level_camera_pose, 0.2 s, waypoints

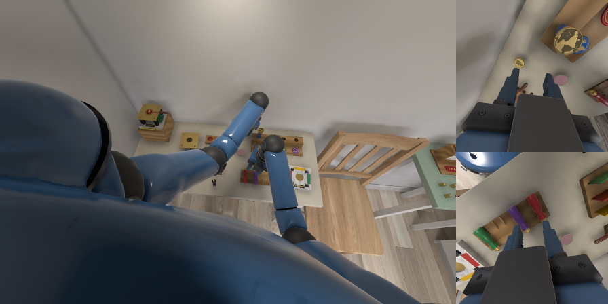R 118 779 324, -19 98 -1, -89 -17 42, 39. L 86 768 536, -16 98 9, 32 14 -94, 46. Base. Camera 1644, 0 88 47, 100 0 0
R529695331481598499411483542039 L522692384484598509532514406046 B500500500

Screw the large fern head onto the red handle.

R526699331490599502404490528039 L516695386494600508563510423046
